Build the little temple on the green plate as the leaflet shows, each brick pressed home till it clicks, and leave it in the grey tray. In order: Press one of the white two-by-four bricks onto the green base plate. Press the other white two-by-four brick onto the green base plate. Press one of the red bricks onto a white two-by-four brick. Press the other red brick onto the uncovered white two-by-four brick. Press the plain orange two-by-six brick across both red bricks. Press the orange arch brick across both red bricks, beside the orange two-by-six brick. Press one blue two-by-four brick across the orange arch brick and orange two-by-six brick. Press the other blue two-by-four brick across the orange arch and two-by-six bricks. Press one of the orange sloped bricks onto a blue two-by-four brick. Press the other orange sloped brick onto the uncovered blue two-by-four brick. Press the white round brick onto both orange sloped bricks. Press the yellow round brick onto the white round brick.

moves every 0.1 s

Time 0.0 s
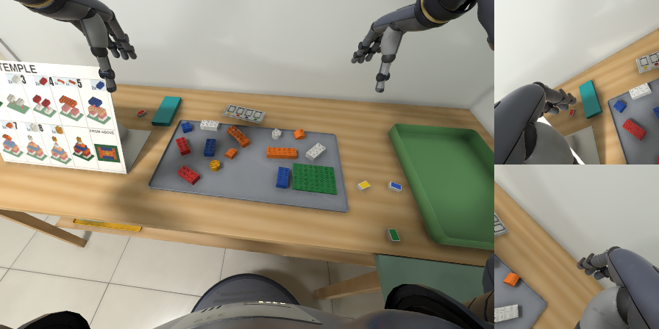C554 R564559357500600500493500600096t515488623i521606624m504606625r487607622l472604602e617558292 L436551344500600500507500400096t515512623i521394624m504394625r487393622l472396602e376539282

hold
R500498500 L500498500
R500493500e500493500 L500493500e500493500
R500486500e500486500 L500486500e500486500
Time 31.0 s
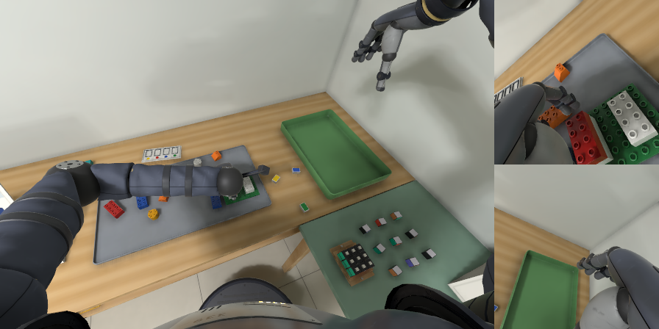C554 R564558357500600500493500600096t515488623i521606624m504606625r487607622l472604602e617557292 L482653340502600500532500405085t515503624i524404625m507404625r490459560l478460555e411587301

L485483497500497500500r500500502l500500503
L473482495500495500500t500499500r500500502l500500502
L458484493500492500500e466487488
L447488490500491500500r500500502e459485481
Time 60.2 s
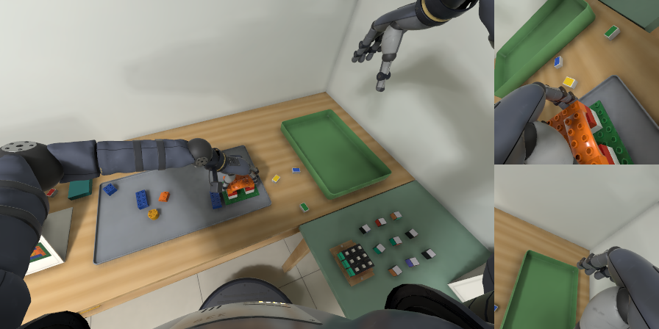C554 R564559357500600500493500600096t515488623i521606624m504606625r487607622l472604602e617557292 L490650339498600501406498466096t515511623i524395624m506395625r490458557l478459552e400574301

L500492500r500501504l500501503
L499488500500499500500r500503504l501501505
L495484499500497500500i500501501r500502504l500500503e493489499
L484482498500492500500i500501501r500502503l500500503e485487494
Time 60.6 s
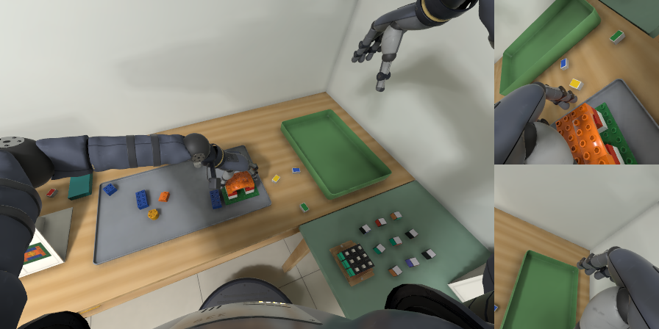C554 R564559357500600500493500600096t515488623i521606624m504606625r487607622l472604602e617557292 L489644339498600501407498463096t515513623i524393624m506394625r490460563l478460557e398570301

L472482497500485500500r500500502
L458485496500477499500r500500502
L447490496500471499500l501500501
L441495495500468500500r500500502
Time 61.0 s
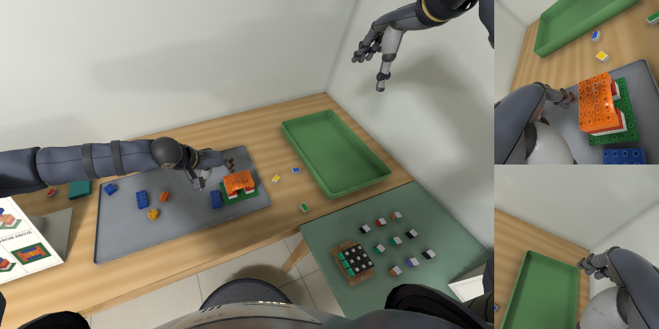C554 R564559357500600500493500600096t515488623i521606624m504606625r487607622l472604602e617557292 L469638337499600500427499432096t515513623i524394624m506394625r490460565l478460559e384568290

L440499494499467500500
L440501494499467500500l500501501
L439502495500466500500e474497461
L439504495500466500500e479496464
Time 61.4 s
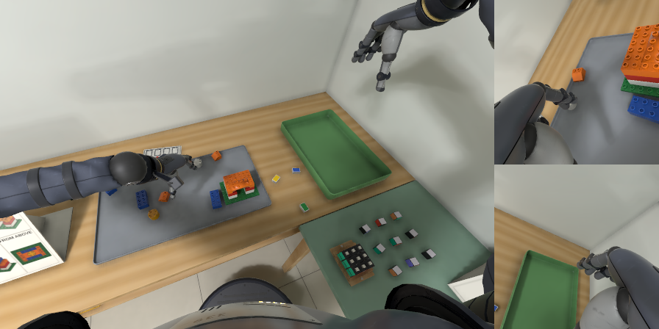C554 R564559357500600500493500600096t515488623i521606624m504606625r487607622l472604602e617557292 L442638335499600500470500405096t515513623i524394624m506394625r490460566l478461560e370569271

L439507494500467500500e483496466
L440510494500467500500e487497470
L441512495500467500500e490496476
L446511496500470500500
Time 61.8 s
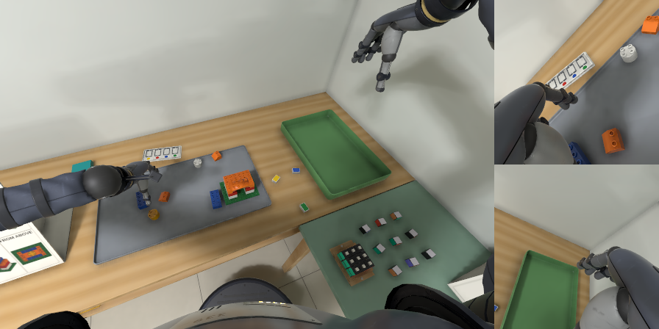C554 R564559357500600500493500600096t515488623i521606624m504606625r487607622l472604602e617557292 L416643332500600500519500402096t515513623i524394624m506394625r490460566l478461560e364567258

L454510496500474500500
L467507497500481501500
L480505498500489501500
L491502500500495500500
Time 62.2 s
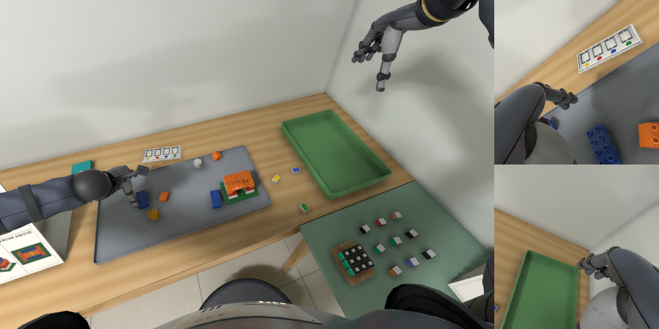C554 R564559357500600500493500600096t515488623i521606624m504606625r487607622l472604602e617557292 L403646331500600500542500409096t515513623i524394624m506394625r490460566l478461560e362567253

hold
hold
hold
hold
L500505500t500490501i500505501m500506500
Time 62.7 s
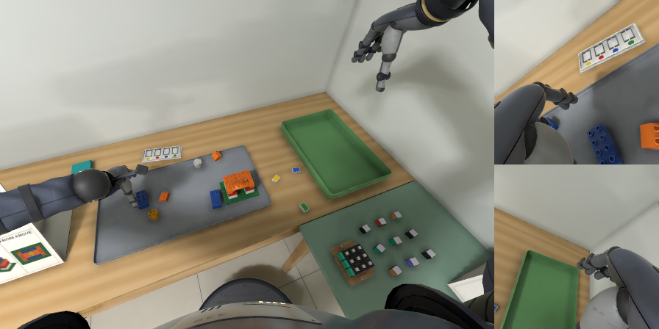C554 R564559357500600500493500600096t515488623i521606624m504606625r487607622l472604602e617557292 L403646331500600500543500410096t515512623i524395624m506394625r490460566l478461560e362567253

L500509499
L501511499t500492501i500506500m500506500
L501511500t500493500i500505500m500506500
L500512500t500493500i500505500m500506500
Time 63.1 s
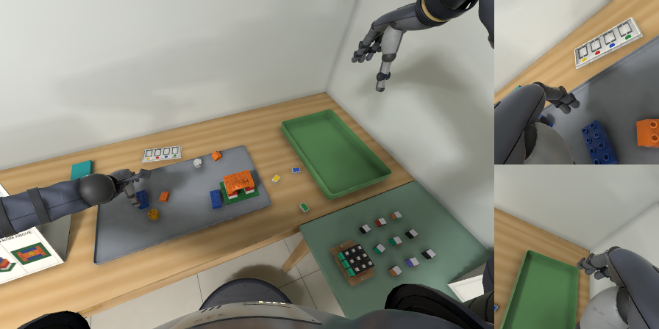C554 R564559357500600500493500600096t515488623i521606624m504606625r487607622l472604602e617557292 L403651331500600500543500410081t515500624i524403625m506403625r490460566l478461560e363569254

L500512499t500494500i500506500m500505500
L500514499t500494500i500505500m500505500
L500516500t500494500i500505500m500505500
L500517500t500494500i500505500m500505500
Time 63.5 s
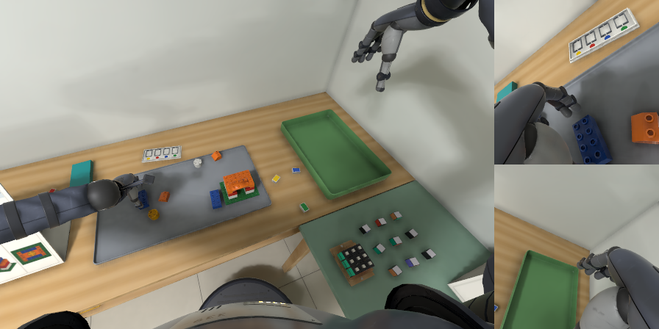C554 R564559357500600500493500600096t515488623i521606624m504606625r487607622l472604602e617557292 L404657331500600500543500410067t515492624i524410625m506409625r490460566l478461560e364571256

L500515500t500495500i500505500m500505500
L501510499t500495500i500505500m500505500
L500506500501500501500t500500501i500505500m500505500
Li500501500m500500501
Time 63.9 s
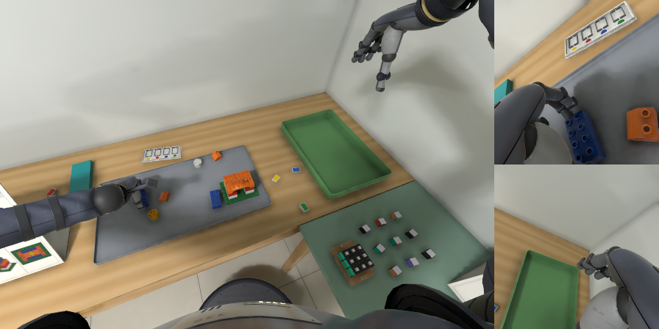C554 R564559357500600500493500600096t515488623i521606624m504606625r487607622l472604602e617557292 L404661331499600501543501410062t515491625i524415625m506414625r490460566l478461560e365574257

Lt501489499i500504500m500503500r500499499l501500499
Lt502478497i499508500m500508499r500500497l501500497
L500500500t502473495i499514499m500513497
Lr500500497l501500497
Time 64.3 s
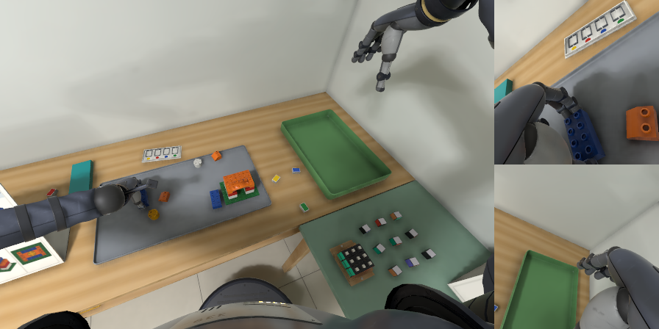C554 R564559357500600500493500600096t515488623i521606624m504606625r487607622l472604602e617557292 L404661331499600501543501410058t515488624i524415625m506415625r490460563l479461557e365574257

Lt501474495i499516498m500515497r500500497l501500497
Li499516499r500500497
Lr500500497l500500498
hold
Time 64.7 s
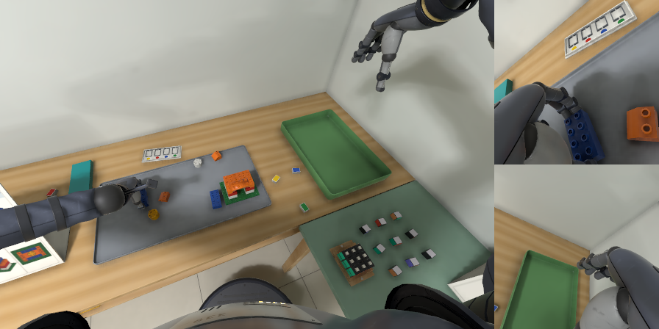C554 R564559357500600500493500600096t515488623i521606624m504606625r487607622l472604602e617557292 L404661331499600501543501410058t515488624i524416625m507415625r491460560l479461554e365574257

L500499500m499513498r500499497l500499498
L501495500
L503490500
L511481501r499499499l500499499
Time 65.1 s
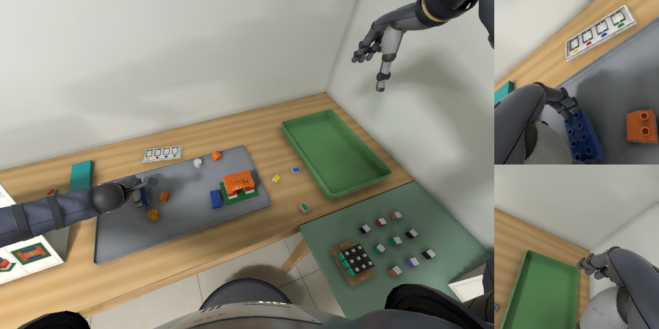C554 R564559357500600500493500600096t515488623i521606624m504606625r487607622l472604602e617557292 L405658331500600501543501410058t515488624i524416625m506415625r491460558l479460552e365573256

L522473503500501500500e501493509
L539468505500502500500
L554468507499502500500r500499499l500499499
L563471508499502500500
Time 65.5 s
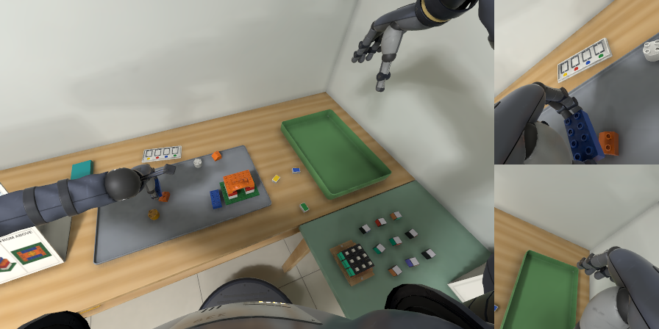C554 R564559357500600500493500600096t515488623i521606624m504606625r487607622l472604602e617557292 L424645334500600500540500408058t515488624i524416625m506415625r490459557l478458551e368573264

L567476509500503500500e530513547
L568484509500503500500r500498499e537514549
L568492509500502500500e545516548
L568498508500502500500e550517544
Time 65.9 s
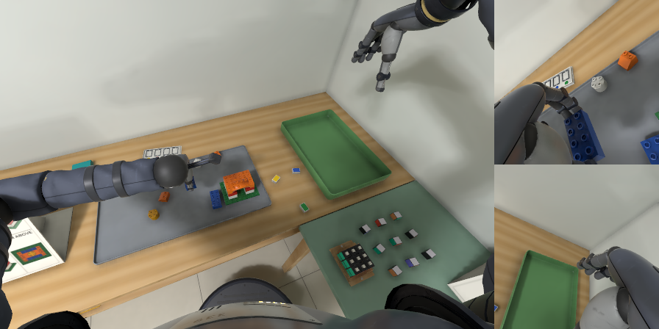C554 R564559357500600500493500600096t515488623i521606624m504606625r487607622l472604602e617557292 L453639337500600500537500407058t515488624i524416625m506415625r490457556l478458551e384580285

L567500508500503500500e554516539
L564503508500503500500e554515532
L558505507e551512525
L545507505500502499500
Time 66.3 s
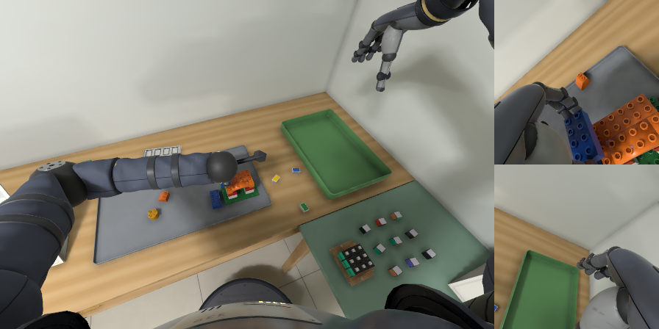C554 R564559357500600500493500600096t515488623i521606624m504606625r487607622l472604602e617557292 L480640341500600500534500406058t515488624i524416625m506415625r490457556l478458551e407586299

L530507503
L515505502
L504503501
L500502500
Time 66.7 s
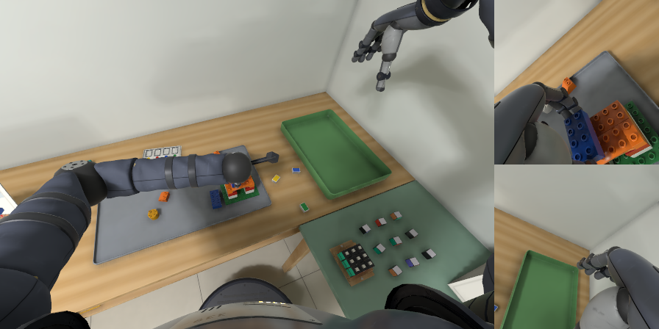C554 R564559357500600500493500600096t515488623i521606624m504606625r487607622l472604602e617557292 L486642342500600500533500406058t515488624i524416625m506415625r490457556l478458551e415588302

hold
hold
hold
L499502499501500500500
L499504498502500499500
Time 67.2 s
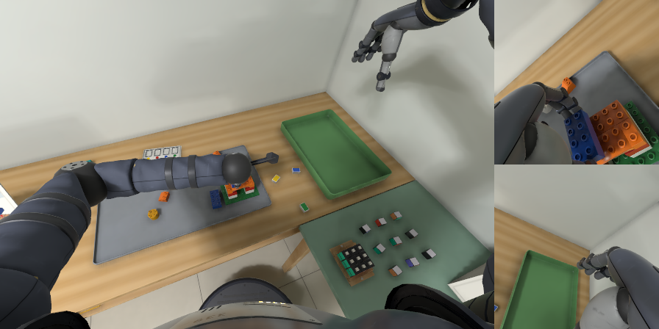C554 R564559357500600500493500600096t515488623i521606624m504606625r487607622l472604602e617557292 L486643341500600501533501406058t515488624i524416625m506415625r490457556l478458551e414589301

L499505498
L499504499
L500503500
hold
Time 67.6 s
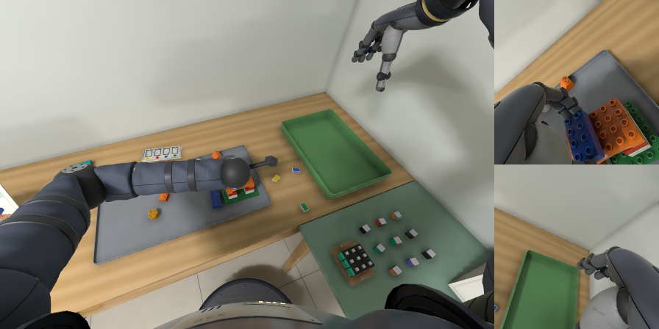C554 R564559357500600500493500600096t515488623i521606624m504606625r487607622l472604602e617557292 L486644341501600502533502406058t515488624i524416625m506415625r490457556l478458551e414590301

hold
L500503500t503471495m500514498
L500506500t503469494i498517498m500515497
L500509500
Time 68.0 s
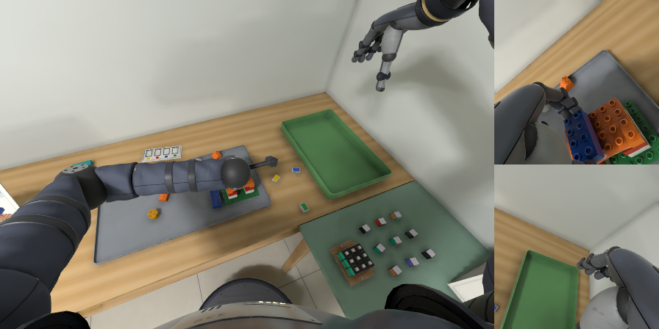C554 R564558357500600500493500600096t515488623i521606624m504606625r487607622l472604602e617557293 L486645342501600503533502406058t514488624i523416625m506416625r490457556l478458551e414590301

L500513500
L499516500
L499518500
L499516499
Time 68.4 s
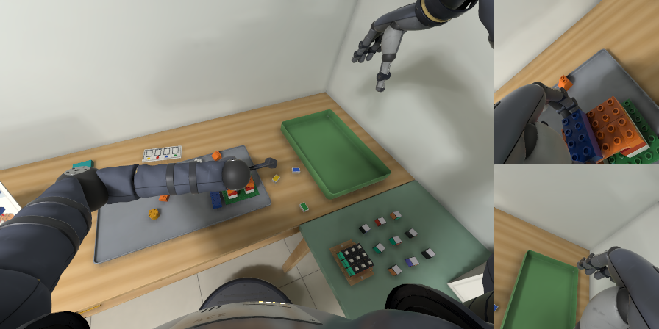C554 R564558357500600501493500600096t515488623i521606624m504606625r487607622l472604602e617557293 L486647342502600503533502406058t514489624i523417625m506416624r490457556l478458551e414591301

L499514499
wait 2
L499509499t501483498i500508500m500507499
L499506499t499500500i500501500m500501500e500498501
L499504499t500502500i500499500m500499500
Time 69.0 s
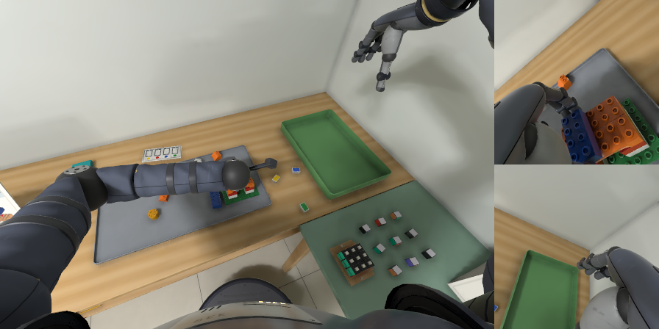C554 R564559357500600500493500600096t515488623i521606624m504606625r487607622l472604602e617557292 L486647341501600502533502406060t514490624i523415625m506415624r490457556l478458551e414591300

L499501499t500503500i500498500m500498500
L500497499t500503500i500497500m500497500
L500494500t500508500i500493500m500492500r500501502l500501501
L500490500t501512500i500489500m500488501r500504504l501503503
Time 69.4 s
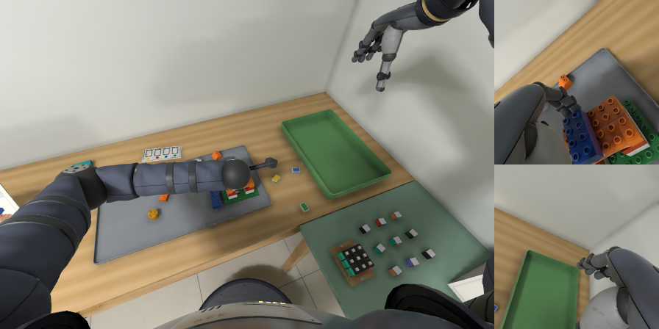C554 R564558357500600500493500600096t515488623i521606624m504606625r487607622l472604602e617557292 L486645341501600502533502406073t514497624i523409625m506408625r490458557l478459551e414590301

L498485499t501509500i500492500m500493501r500501505l501502505
L491477495500501500500r500501503l500501503
L483473490500502500500r500499504l500500502
L473486485499503501500r500500504l500500502e471489492
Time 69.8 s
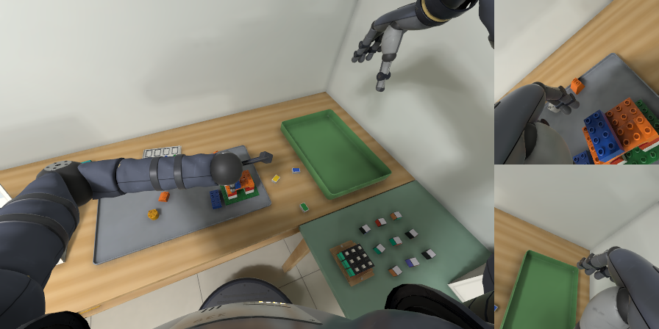C554 R564559357500600500493500600096t515488623i521606624m504606625r487607622l472604602e617557292 L480636338501600502531502405085t515504624i523403625m506404625r490459562l478461556e409586300

L466506481498503501500i501500500e466495484
L470526483499503501500l500500502e470504480
L478537488499503500500r500500502e480510481
L488532494l500500502e491510487
